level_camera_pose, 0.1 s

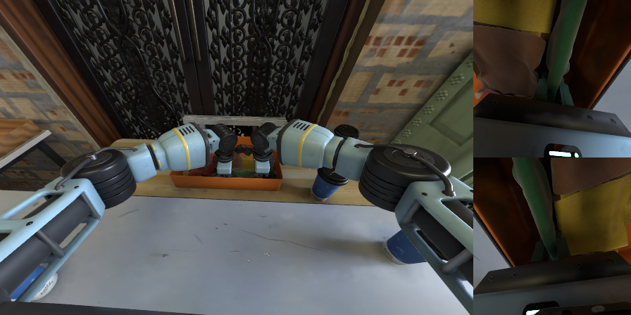R 88 512 400, 0 100 1, 3 -1 100, 16. L -41 517 399, 0 100 1, -3 1 -100, 16. Base. Head 3 45. Camera 514, 0 71 71, 100 0 0
R522628350500600501503499600016 L490629350500600501497501400016 B500500500 E500500

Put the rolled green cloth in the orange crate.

R522629350500600501503499600015 L490630350500600501497501400015
